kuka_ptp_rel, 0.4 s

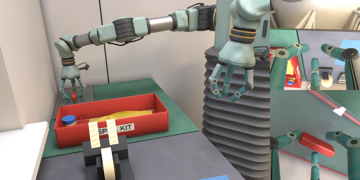R joints 89 30 109 43 49 92 33, 458 -676 29, -1 0 -100, 67 74 0, 56, tips 0 -40 146, 29 16 146, -30 18 146. L joints 117 20 -114 107 -90 72 137, 467 26 170, 7 -15 -99, 20 97 -14, 30, tips 0 23 147, 20 -11 146, -20 -11 146. Torso joints 313. Base. Camera 1101 195 435, -74 -57 -36, -59 80 -7

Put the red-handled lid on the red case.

R: PTP_REL {A1 -0.02, A2 0.02, A3 0.01, A4 -0.05, A5 -0.01, A6 0.01, A7 0.02}
R: GRIP(47.8)
R: SET_thumb({thumb_x 0.0, thumb_y -1.2, thumb_z 0.3})
R: SET_index({index_x -4.3, index_y -2.1, index_z 0.7})
R: SET_middle({middle_x 4.5, middle_y -2.4, middle_z -0.1})
L: GRIP(30.6)
